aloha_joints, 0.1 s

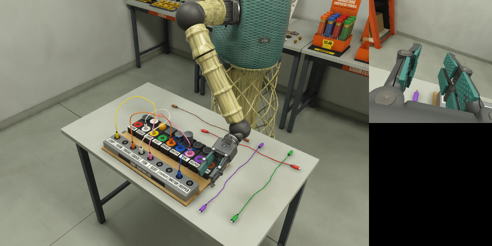R joints 110 26 25 92 35 72 141, 940 -411 188, 69 -66 -31, -69 -72 0, 42. Torso joints 809. Base. Camera 1741 -566 1034, -80 7 -60, 9 100 -1
[1.928, 0.446, 0.434, 1.600, 0.616, 1.259, 2.456, 0.38, 0.809, 0.000, 0.000, 0.000]

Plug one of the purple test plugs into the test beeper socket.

[1.820, 0.422, 0.433, 1.533, 0.577, 1.258, 2.515, 0.38, 0.809, 0.000, 0.000, 0.000]
